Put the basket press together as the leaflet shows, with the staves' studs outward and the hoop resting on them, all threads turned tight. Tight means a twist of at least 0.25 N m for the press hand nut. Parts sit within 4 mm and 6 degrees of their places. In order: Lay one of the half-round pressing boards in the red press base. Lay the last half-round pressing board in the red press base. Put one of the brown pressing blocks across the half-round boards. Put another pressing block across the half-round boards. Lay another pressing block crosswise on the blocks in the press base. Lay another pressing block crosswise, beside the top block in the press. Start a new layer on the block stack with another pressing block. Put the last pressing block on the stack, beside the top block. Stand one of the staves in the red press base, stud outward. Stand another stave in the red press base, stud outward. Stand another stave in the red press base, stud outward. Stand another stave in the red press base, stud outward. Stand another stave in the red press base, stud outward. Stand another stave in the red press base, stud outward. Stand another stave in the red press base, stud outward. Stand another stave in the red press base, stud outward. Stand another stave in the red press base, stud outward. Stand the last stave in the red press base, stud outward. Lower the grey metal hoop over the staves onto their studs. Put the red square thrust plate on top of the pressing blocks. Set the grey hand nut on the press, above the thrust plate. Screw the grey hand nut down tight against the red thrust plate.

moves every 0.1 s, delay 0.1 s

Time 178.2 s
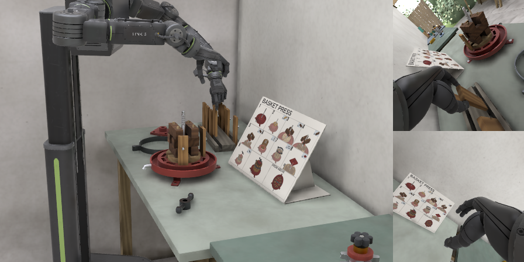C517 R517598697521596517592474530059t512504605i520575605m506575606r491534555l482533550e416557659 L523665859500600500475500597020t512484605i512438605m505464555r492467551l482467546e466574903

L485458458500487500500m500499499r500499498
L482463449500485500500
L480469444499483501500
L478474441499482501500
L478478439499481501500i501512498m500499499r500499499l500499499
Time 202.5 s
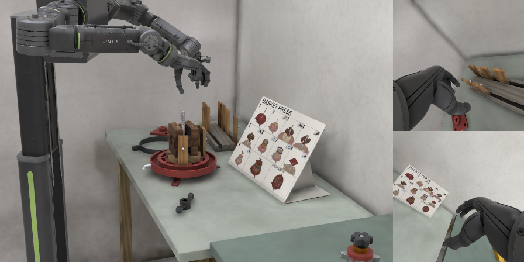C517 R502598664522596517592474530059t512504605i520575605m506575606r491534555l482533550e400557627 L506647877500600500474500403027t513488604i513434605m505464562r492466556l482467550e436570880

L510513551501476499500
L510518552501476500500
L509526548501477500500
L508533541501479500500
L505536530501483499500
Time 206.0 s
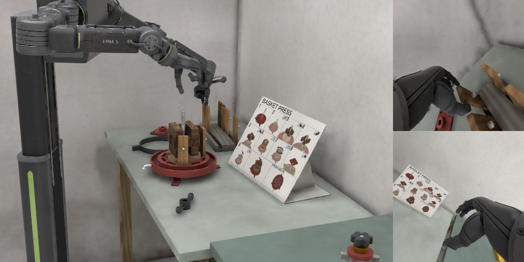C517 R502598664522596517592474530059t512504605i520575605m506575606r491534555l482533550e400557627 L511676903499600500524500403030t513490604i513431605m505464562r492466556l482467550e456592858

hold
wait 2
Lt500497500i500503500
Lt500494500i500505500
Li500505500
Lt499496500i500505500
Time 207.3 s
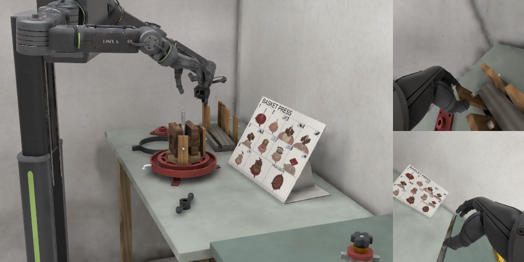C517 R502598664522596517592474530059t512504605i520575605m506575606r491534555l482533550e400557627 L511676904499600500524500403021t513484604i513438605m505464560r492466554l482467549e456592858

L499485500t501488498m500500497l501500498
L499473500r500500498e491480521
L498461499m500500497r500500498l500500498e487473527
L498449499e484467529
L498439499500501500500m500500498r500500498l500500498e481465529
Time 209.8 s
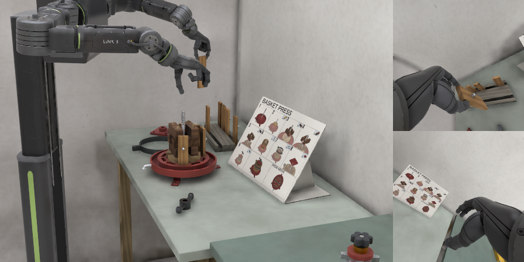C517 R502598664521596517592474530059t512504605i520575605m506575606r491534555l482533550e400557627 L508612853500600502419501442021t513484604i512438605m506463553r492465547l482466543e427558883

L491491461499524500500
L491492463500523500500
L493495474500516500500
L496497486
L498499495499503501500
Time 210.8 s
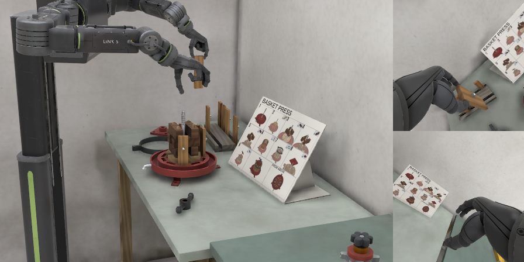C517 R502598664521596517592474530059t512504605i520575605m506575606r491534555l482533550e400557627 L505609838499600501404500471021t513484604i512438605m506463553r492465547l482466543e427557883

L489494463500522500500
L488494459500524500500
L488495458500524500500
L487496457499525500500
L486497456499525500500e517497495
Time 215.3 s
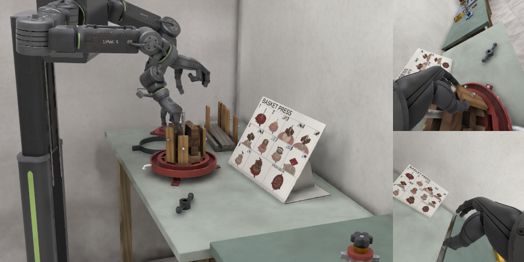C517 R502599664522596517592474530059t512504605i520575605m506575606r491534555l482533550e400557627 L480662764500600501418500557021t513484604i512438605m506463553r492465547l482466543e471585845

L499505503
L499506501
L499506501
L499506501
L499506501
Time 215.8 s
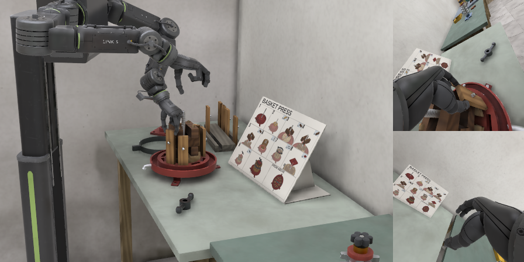C517 R502598664522596517592474530059t512504605i520575605m506575606r491534555l482533550e400557627 L480665765500600499419500558021t513484604i512438605m506463553r492465547l482466543e470586846

L499506501
L499505501
L499505501
L499506501
L499506501
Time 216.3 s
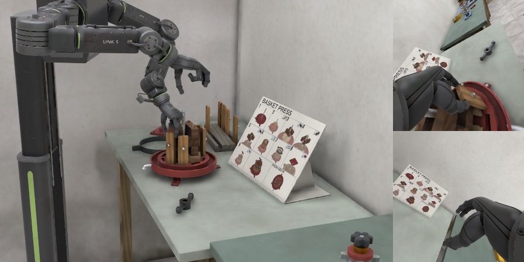C517 R502598664522596517592474530059t512504605i520575605m506575606r491534555l482533550e400557627 L480668765500600499419500558021t513484604i512438605m506463553r492465547l482466543e469588845

L499505501
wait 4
Lt501494499i501506499
Lt500501500i500501500
Li500499500
Lt500501500i500498500
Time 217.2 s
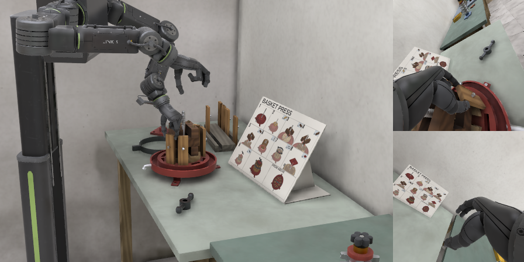C517 R502599664522596517592474530059t512504605i520575605m506575606r491534555l482533550e400557627 L480669765500600499419500558023t513485605i513437605m506463553r492465547l482466543e469589845

Lt500502500i500498500
Li500498500
Lt500502500i500498500
hold
L499497501
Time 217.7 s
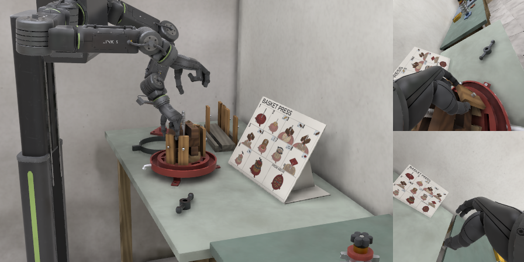C517 R502598664522596517592474530059t512504605i520575605m506575606r491534555l482533550e400557627 L480669765500600500419500558026t513487605i512434605m506463553r492465547l482466543e469589845

L499491501
L500480501500498500500e505489502
L501468502500495500500e506484504
L506457505500491500500m500500502r500500501l500500501e506478507
L515448509500485500500m500500505r500501503l500501503e505473511
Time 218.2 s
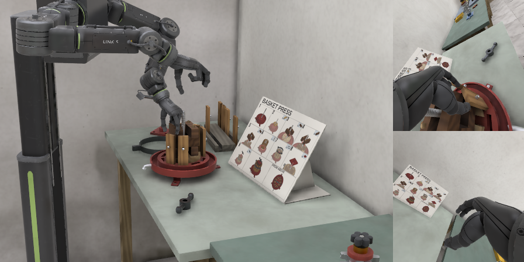C517 R502599664522596517592474530059t512504605i520575605m506575606r491534555l482533550e400557627 L481662765500600500417500555027t513488605i512434605m506463553r492465547l482466543e470586846

L525446515500481500500m500501506e503471513
L534449522500478500500m500501506r500501505l500501504e501470515
L540456528500477500500m500500504e498472517
L543464533500476500500m500500503r500500503l500500502e495476517
L543472536500475499500r500500503l501500502e494480515
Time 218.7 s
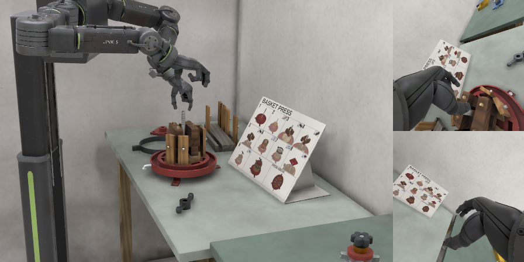C517 R502599664522596517592474530059t512504605i520575605m506575606r491534555l482533550e400557627 L493642772500600499405500530027t513488605i512434605m506463561r492466553l482467548e471575852

L542478538500475499500l501500502
L540483539500475499500l500500501
L537487541500475500500l500500501
L535490542500475500500
L532492543500475500500e494494508
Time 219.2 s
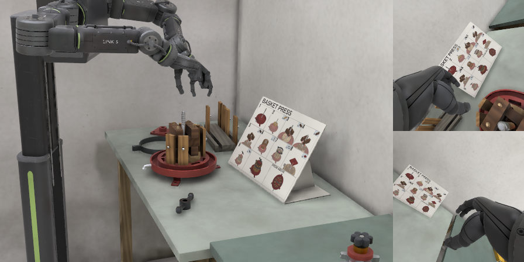C517 R502598664522596517592474530059t512504605i520575605m506575606r491534555l482533550e400557627 L510634788500600499400500495027t513488605i512434605m506464562r492466556l482467550e467568858

L529495544501475500500e496493506
L527497545501475499500e497489506
L524499546501475499500e499485504
L522500547500475500500e500481503
L519501548500476500500e502480500
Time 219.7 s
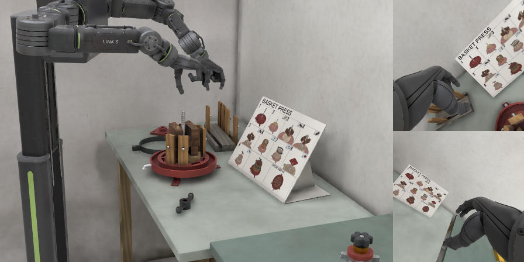C517 R502598664522596517592474530059t512504605i520575605m506575606r491534555l482533550e400557627 L522633806501600500408501460027t513488605i512434605m506464562r492466556l482467550e465565861

L516502548500476500500e500487501
L514504549501475499500e497493504
L511505550501475500500e496501504
L508507551500475500500e496500504
L506507551500475500500e496496504
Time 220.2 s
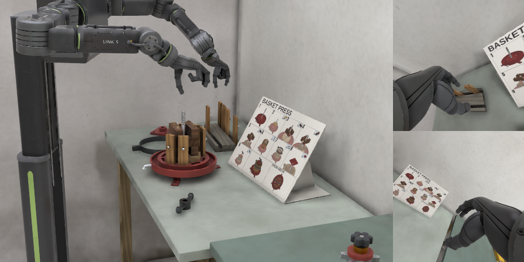C517 R502598664522596517592474530059t512504605i520575605m506575606r491534555l482533550e400557627 L528634826501600500428500431027t513488605i512434605m506464562r492466556l482467550e464560863

L503509552500475500500e497497503
L501510552501475500500e497501503
L498512553501475500500e497505503
L495513553501476500500e494505505
L492515554500476499500
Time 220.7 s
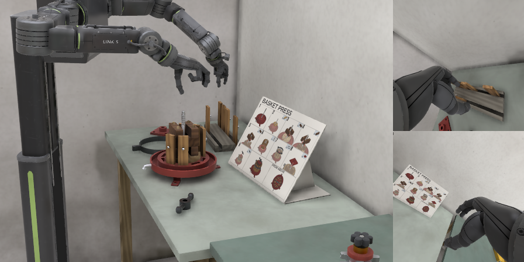C517 R502598664522596517592474530059t512504605i520575605m506575606r491534555l482533550e400557627 L529639848500600500457500410027t513488605i512434605m506464562r492466556l482467550e462560864

L490517554500475499500
L487520555500475500500
L484522556500475500500
L480526556500476500500
L477531555501476500500
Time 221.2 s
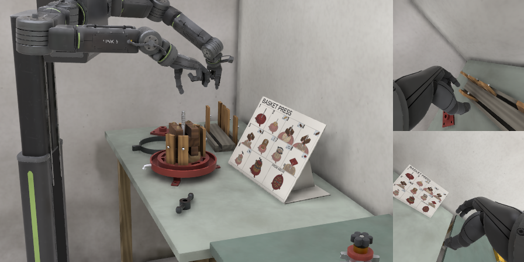C517 R502598664522596517592474530059t512504605i520575605m506575606r491534555l482533550e400556627 L524647870501600499491499400027t513488605i512434605m506464562r492466556l482467550e459564867

L477536550501477500500
L478540542501480500500e505522491
L483538530500484500500e508522487
L489531518500489500500e508521487
L495523508500493500500
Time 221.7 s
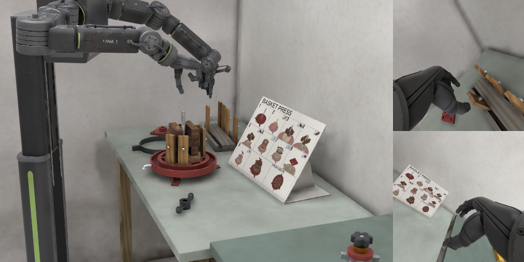C517 R502598664522596517592474530059t512504605i520575605m506575606r491534555l482533550e400557627 L516662888500600500520500402027t513488605i512434605m506464562r492466556l482467550e459572865

L497516503
L498510500
hold
hold
hold
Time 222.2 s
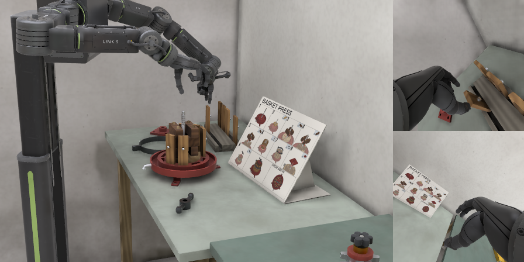C517 R502598664522596517592474530059t512504605i520575605m506575606r491534555l482533550e400557627 L515668890500600500524500403027t513488605i512434605m506464562r492466556l482467550e461577862

hold
hold
hold
L499499499
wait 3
L499504499t499503500i500497500
L498509499501500500500
L498515499t500502500i500498500
L498518499
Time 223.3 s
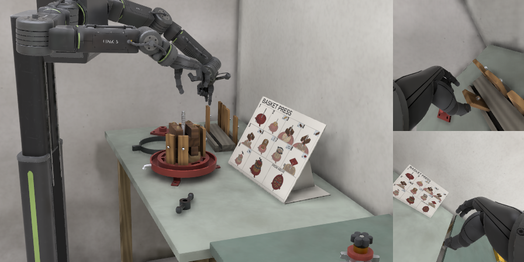C517 R502598664522596517592474530059t512504605i520575605m506575606r491534555l482533550e400557627 L515670889500600500524500403030t512490605i512431605m506464562r492466556l482467550e461578861

L499517499
L499514500
L499508500
hold
hold
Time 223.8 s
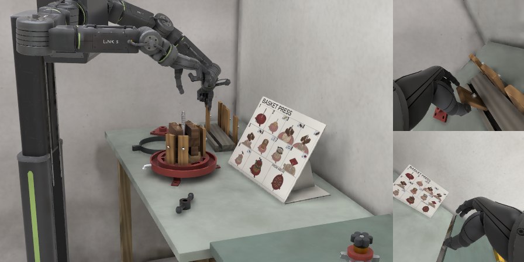C517 R502598664521596517592474530059t512504605i520575605m506575606r491534555l482533550e400557627 L515676889500600501524501403030t513490605i512431605m505464562r492466556l482467550e463583857

hold
Lt500497500i500503500
Lt500495500i500505500
Lt500495500i500505500
Lt500495500i500505500
Lt500496500i500505500
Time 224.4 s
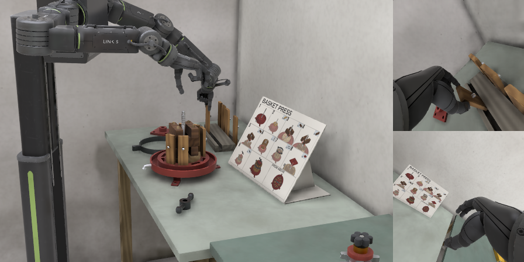C517 R502598664522596517592474530059t512504605i520575605m506575606r491534555l482533550e400557627 L515676889500600501524501403024t513486605i512436605m506464562r492466556l482467550e463583857

Lt500501500i500501500
Lt500496499i501505499r500500499l500500499
Lt500490498i501509498m500500498r500500498l500500498
L499499500t501487498i502511498m500500497r500500497
L499493500i501511498l501500498
L499485500t501487498i501512498m500500497r500500498l501500498
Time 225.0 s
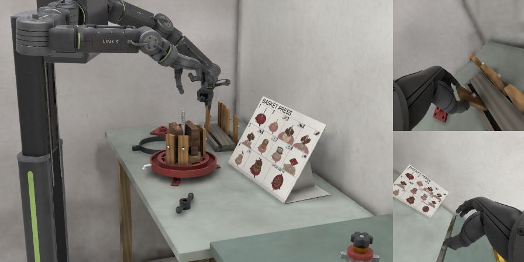C517 R502598664521596517592474530059t512504605i520575605m506575606r491534555l482533550e400557627 L515676889500600501524501403021t513484604i513438605m506464560r492466554l482467549e463583857

L499473500500501500500t501488498r499500498
L498463500500503500500m500500497r499500498l500500498
L497455500500509500500
L496451499500516500500m500500497r500500498l500500498
L495450498500521500500
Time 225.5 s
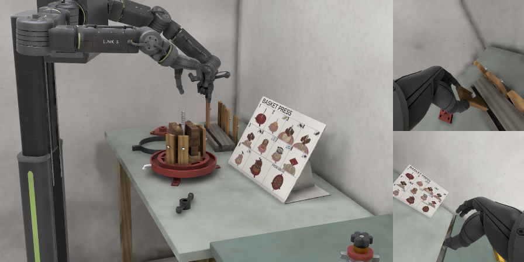C517 R502598664521596517592474530059t512504605i520575605m506575606r491534555l482533550e400557627 L515665889500600501521501402021t513484604i513438605m506464556r491466551l482467546e459575864

L493452496500523500500m500500498r500499498l500499498e467469529
L491455494499524500500e466473526
L489459492499525500500
L487463491500525500500m500499499r500499499l500499499
L486465490500525500500
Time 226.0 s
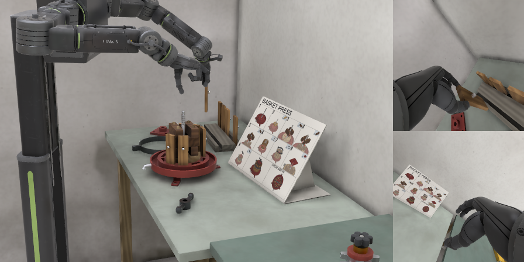C517 R502598664521596517592474530059t512504605i520575605m506575606r491534555l482533550e400557627 L513646887500600501489501401021t513484604i513438605m506464554r492466548l482466544e446563876

L485467488500524500500
L483470486500524500500
L482473484500524500500r500499499
L481476483500524500500
L480479481499525500500
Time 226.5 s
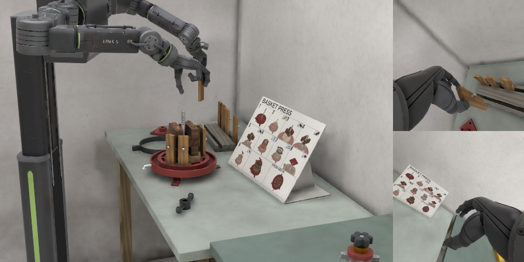C517 R502598664521596517592474530059t512504605i520575605m506575606r491534555l482533550e400557627 L507633882500600501455501411021t513484604i513438605m506463553r492465547l482465543e429559883

L479482480499525500500
L479485478499525500500
L479488478500524500500
L480490477500524500500
L480492476500524500500e471502500
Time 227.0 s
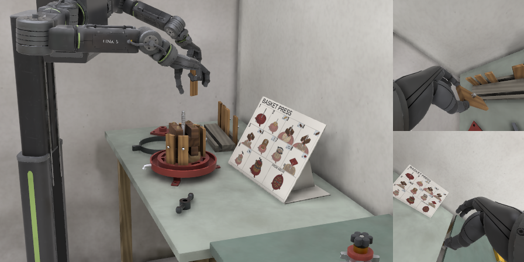C517 R502598664521596517592474530059t512504605i520575605m506575606r491534555l482533550e400557627 L499625874501600500427501432021t513484604i513438605m506463553r492464547l482465543e414559885

L480494476499525500500e472503499
L481496476499525500500e473503499
L482498475499525500500
L482500475500524500500
L482501475500524500500
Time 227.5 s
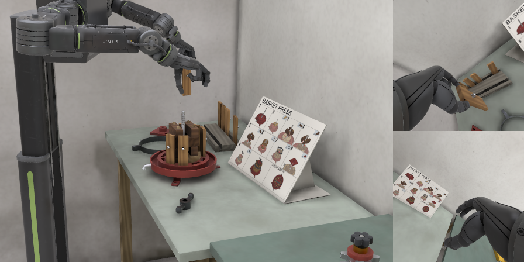C517 R502598664521596517592474530059t512504605i520575605m506575606r491534555l482533550e401557627 L491623864501600500408501462021t513484604i513438605m506463553r492464547l482465543e402559885

L483501475500524500500
L484502474499524500500
L485502476499523500500
L489502483499517500500
hold
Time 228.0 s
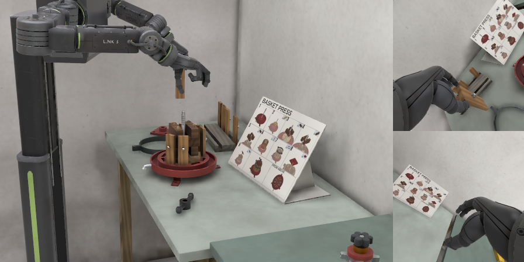C517 R502598664521596517592474530059t512504605i520575605m506575606r491534555l482533550e401557627 L485624853501600500400501495021t513484604i513438605m506463553r492464547l482465543e397558884

hold
hold
hold
L494501491500508500500
L490503483500516500500
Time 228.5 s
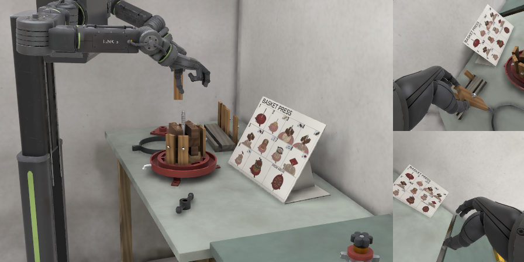C517 R502598664521596517592474530059t512504605i520575605m506575606r491534555l482533550e401557627 L484625851501600500400501503021t513484604i513438605m506463553r492464547l482465543e396557884

L487505476500522500500
L487506474500524500500e504498501
L487507473500524500500
L488507473500524500500
L488508473500525500500
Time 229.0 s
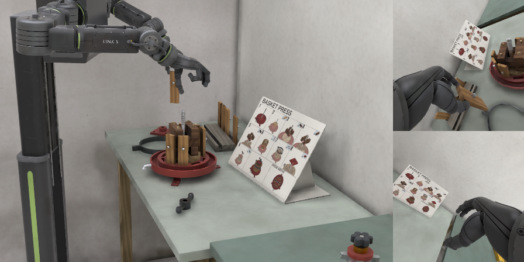C517 R502598664522596517592474530059t512504605i520575605m506575606r491534555l482533550e401557627 L480627842500600500405500530021t513484604i513438605m506463553r492464547l482465543e397556884

L489509473499525500500
L489509473499525500500
L490510473499524500500
L490510472500524500500
L490511471500524500500
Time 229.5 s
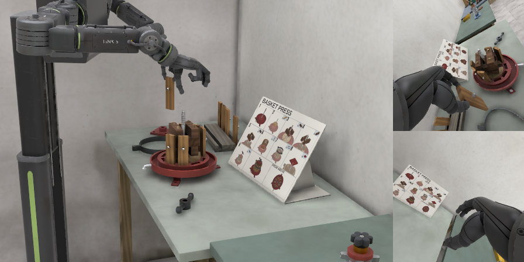C517 R502598664521596517592474530059t512504605i520575605m506575606r491534555l482533550e401557627 L476630831500600500421500562021t513484604i513438605m506463553r492464547l482465543e403555885

L491511471500525500500
L492512471500525500500
L492512470500525500500
L493513470499524500500
L493514469499524500500
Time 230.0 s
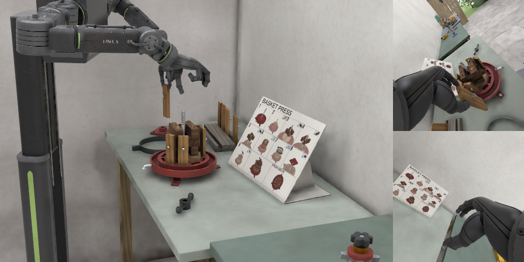C517 R502598664522596517592474530059t512504605i520575605m506575606r491534555l482533550e401557627 L473635819500600500448500585021t513484604i513438605m506463553r492464547l482465543e415557885

L494515469500524500500
L495516468500524500500
L496517467500525500500
L496518466500525500500e545516484
L497520466500525499500e547516480
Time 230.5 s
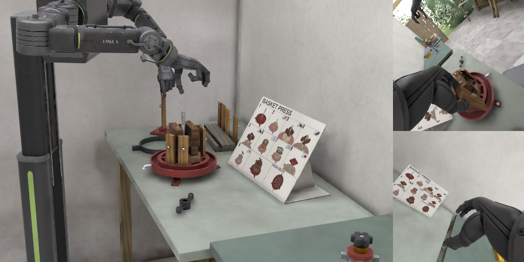C517 R502598664522596517592474530059t512504605i520575605m506575606r491534555l482533550e400557627 L471642806500600500480500598021t513484604i513438605m506463553r492464547l482465543e430564882

L498522466500524499500
L499525466500524500500
L500528468500522500500
L501529472500520500500
L500525481500515500500
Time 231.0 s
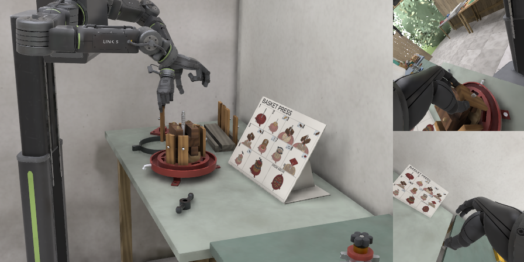C517 R502598664522596517592474530059t512504605i520575605m506575606r491534555l482533550e400557627 L471652792500600500515500599021t513484604i513438605m506463553r492464547l482465543e450571872

L499519490500510500500
L499513497
L499510500
L499506501t502488498
hold
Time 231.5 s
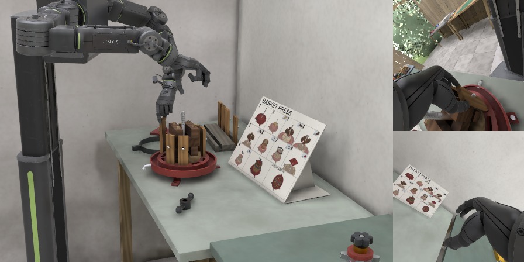C517 R502598664522596517592474530059t512504605i520575605m506575606r491534555l482533550e400557627 L471660786499600500529500596021t513484604i513438605m506463553r492464547l482465543e457577866

hold
hold
hold
L500501500499501499500
L502502500499502500500
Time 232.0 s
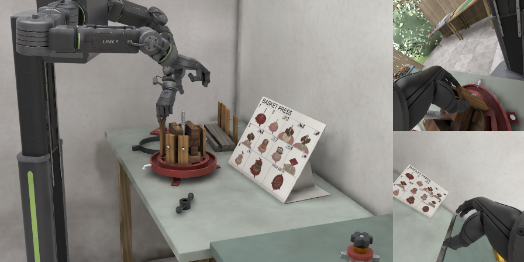C517 R502598664521596517592474530059t512504605i520575605m506575606r491534555l482533550e400557627 L471661786500600500529500596021t514484605i513438605m506463553r492464547l482465543e457578866

L503504499
L503504499500502500500
L502505500
L501505501
L500505501
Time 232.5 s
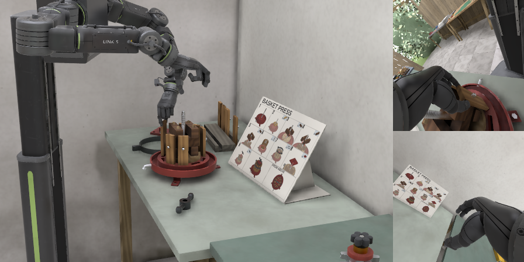C517 R502598664521596517592474530059t512504605i520575605m506575606r491534555l482533550e400557627 L472663786500600499531501595021t514484605i513438605m506463553r492464547l482465543e458579864

L500506501
L499506500
L499506500
L499506500
L499506501
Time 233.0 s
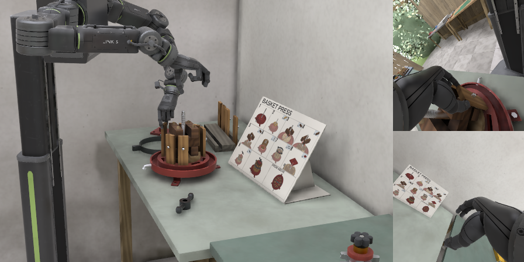C517 R502598664522596517592474530059t512504605i520575605m506575606r491534555l482533550e400557627 L473665786500600499531501595021t514484605i513438605m506463553r492464547l482465543e458580864

L499506501t499488498
L499505501
L499505501
L499505500
L499504500
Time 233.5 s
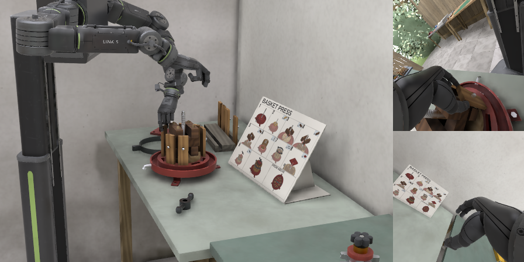C517 R502598664522596517592474530059t512504605i520575605m506575606r491534555l482533550e400557627 L473668786500600499531501595021t513484605i513438605m506463553r492464547l482465543e458582863

hold
hold
L499500501
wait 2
Lt501494499i501506499
Lt500501500i500501500
Li500499500
Lt500501500i500498500
Lt500502500i500498500
Lt500503500i500497500
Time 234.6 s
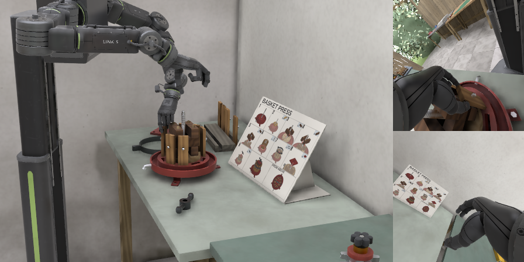C517 R502598664522596517592474530059t512504605i520575605m506575606r491534555l482533550e400557627 L473669786500600499531501595024t513486605i513436605m506463553r492464547l482465543e458582863

hold
Lt500501500m500501504r500502502l500501501
L499497500m500500505r500502505l500502505
L499492500m500500506r500501504l500501503
L500484501m500500505l500500502
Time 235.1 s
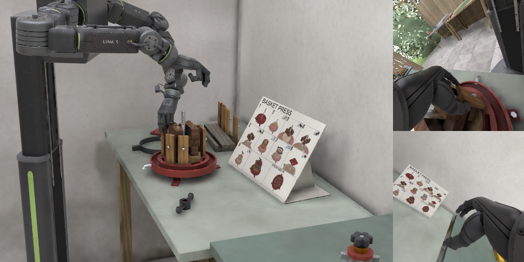C517 R502598664522596517592474530059t512504605i520575605m506575606r491534555l482533550e400557627 L473669786500600499531501595028t513488605i513434605m506463557r492466550l482467546e458582863

L501476502m500500504r500500502l501501502e500484507
L505471506500498500500l501501503
L512469511500496500500r500500502
L523472520500492500500r500500502
L535474529500490500500l500500501
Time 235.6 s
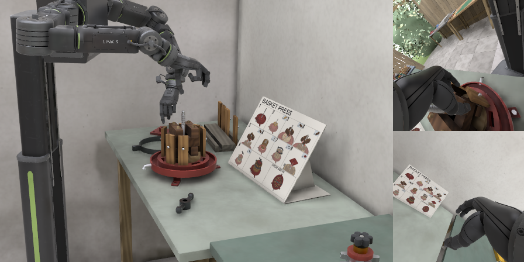C517 R502598664522596517592474530059t512504605i520575605m506575606r491534555l482533550e400557627 L475659788500600500529500596028t513488605i513434605m506463562r492466553l482468549e457577866

L545480537500487500500r500500502
L550485541500486500500
L552491543500484500500
L553495543500484500500
L554500543500483500500
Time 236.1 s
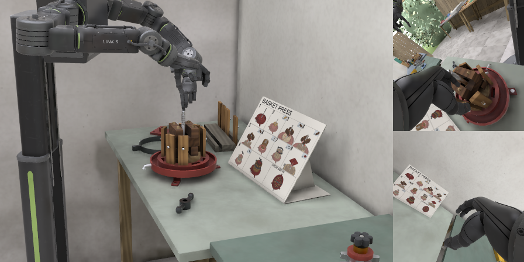C517 R502598664522596517592474530059t512504605i520575605m506575606r491534555l482533550e400557627 L494652803500600499510501599028t513488605i513434605m506463562r492466556l482468550e452572871

L554504543500483500500e509502493
L553509543501484500500
L552514542501485499500
L546519537501487499500
L537523530501489499500
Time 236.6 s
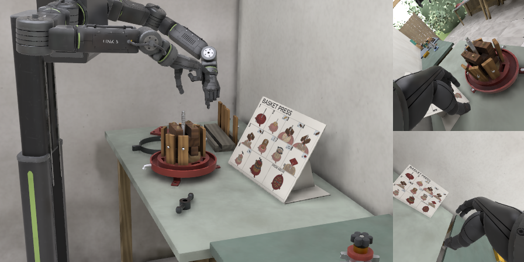C517 R502598664522596517592474530059t512504605i520575605m506575606r491534555l482533550e400557627 L516654821499600499487501599028t513488605i513434605m506463562r492466556l482468550e455574868

L526524521501492499500
L514522512501494499500
L507518506
L502513502
L500508501500499500500
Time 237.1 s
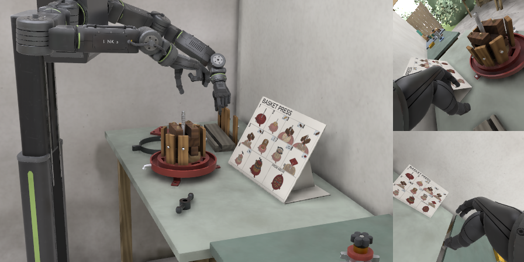C517 R502598664522596517592474530059t512504605i520575605m506575606r491534555l482533550e400557627 L525663828500600499477501597028t513488605i513434605m506463562r492466556l482468550e460581861

hold
hold
L499500500
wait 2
B503503500
B510513500
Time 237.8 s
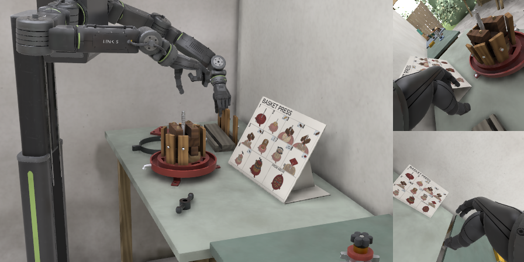C517 R502598664522596517592474530059t512504605i520575605m506575606r491534555l482533550e400557627 L526665828499600499477501597028t513488605i513434605m506463562r492466556l482468550e461583860

B520526500
L502502504500500500500 B528536500
B532541500
B530539500
B524531500
